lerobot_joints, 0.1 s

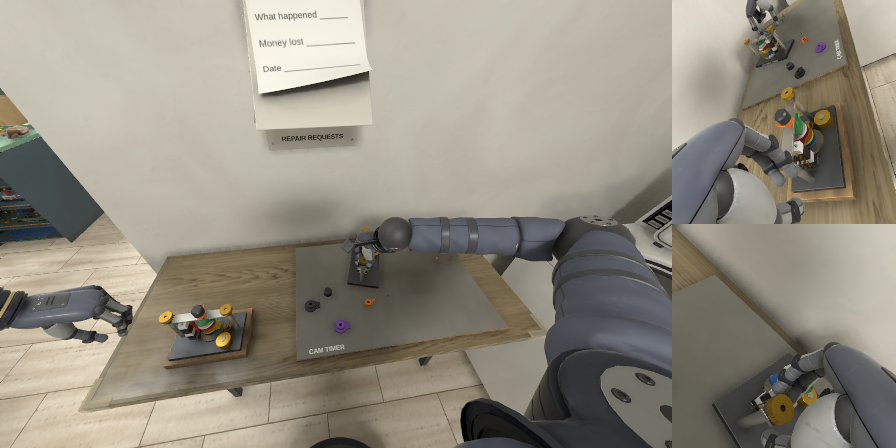R joints 74 64 -92 118 42 -64 71, 516 -265 986, -2 0 -100, 100 -7 -2, 34, tips 15 23 124, 24 72 126, 6 72 125, -10 40 64, -21 39 57. L joints 76 74 -82 94 123 -65 -68, 482 329 1044, 1 -7 -100, -20 98 -7, 18, tips 15 -30 124, 24 -63 126, 6 -63 125, -10 -40 66, -21 -39 60. Torso joints 788. Base. Camera 129 -30 1509, 71 -27 -65, -35 -94 0
{"right_j1.pos": 74.3, "right_j2.pos": 63.8, "right_j3.pos": -91.7, "right_j4.pos": 118.2, "right_j5.pos": 41.8, "right_j6.pos": -64.3, "right_j7.pos": 70.9, "right_grip.pos": 35, "right_thumb_x.pos": 15.0, "right_thumb_y.pos": 22.7, "right_thumb_z.pos": 123.9, "right_index_x.pos": 24.2, "right_index_y.pos": 71.8, "right_index_z.pos": 125.6, "right_middle_x.pos": 5.8, "right_middle_y.pos": 71.6, "right_middle_z.pos": 125.4, "right_ring_x.pos": -10.0, "right_ring_y.pos": 40.3, "right_ring_z.pos": 63.6, "right_little_x.pos": -21.4, "right_little_y.pos": 39.4, "right_little_z.pos": 57.1, "left_j1.pos": 75.9, "left_j2.pos": 73.7, "left_j3.pos": -82.5, "left_j4.pos": 94.1, "left_j5.pos": 123.5, "left_j6.pos": -65.4, "left_j7.pos": -68.3, "left_grip.pos": 19, "left_thumb_x.pos": 15.1, "left_thumb_y.pos": -30.0, "left_thumb_z.pos": 124.5, "left_index_x.pos": 24.0, "left_index_y.pos": -63.5, "left_index_z.pos": 125.7, "left_middle_x.pos": 6.0, "left_middle_y.pos": -63.1, "left_middle_z.pos": 125.2, "left_ring_x.pos": -10.1, "left_ring_y.pos": -40.0, "left_ring_z.pos": 65.9, "left_little_x.pos": -21.5, "left_little_y.pos": -39.2, "left_little_z.pos": 59.8, "t1.pos": 788.3, "forward.pos": 0.0, "left.pos": 0.0, "turn_left.pos": 0.0}

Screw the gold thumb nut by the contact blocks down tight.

{"right_j1.pos": 77.2, "right_j2.pos": 68.0, "right_j3.pos": -94.8, "right_j4.pos": 115.0, "right_j5.pos": 53.1, "right_j6.pos": -47.5, "right_j7.pos": 43.9, "right_grip.pos": 35, "right_thumb_x.pos": 14.3, "right_thumb_y.pos": 21.9, "right_thumb_z.pos": 123.9, "right_index_x.pos": 24.2, "right_index_y.pos": 70.9, "right_index_z.pos": 125.6, "right_middle_x.pos": 5.8, "right_middle_y.pos": 71.7, "right_middle_z.pos": 125.4, "right_ring_x.pos": -10.0, "right_ring_y.pos": 39.8, "right_ring_z.pos": 66.2, "right_little_x.pos": -20.9, "right_little_y.pos": 38.7, "right_little_z.pos": 59.4, "left_j1.pos": 75.8, "left_j2.pos": 73.6, "left_j3.pos": -82.5, "left_j4.pos": 94.1, "left_j5.pos": 123.4, "left_j6.pos": -65.4, "left_j7.pos": -68.4, "left_grip.pos": 19, "left_thumb_x.pos": 15.2, "left_thumb_y.pos": -30.0, "left_thumb_z.pos": 124.5, "left_index_x.pos": 24.0, "left_index_y.pos": -63.8, "left_index_z.pos": 125.7, "left_middle_x.pos": 6.0, "left_middle_y.pos": -63.7, "left_middle_z.pos": 125.2, "left_ring_x.pos": -10.1, "left_ring_y.pos": -40.1, "left_ring_z.pos": 66.0, "left_little_x.pos": -21.3, "left_little_y.pos": -39.2, "left_little_z.pos": 59.8, "t1.pos": 789.0, "forward.pos": 0.0, "left.pos": 0.0, "turn_left.pos": 0.0}
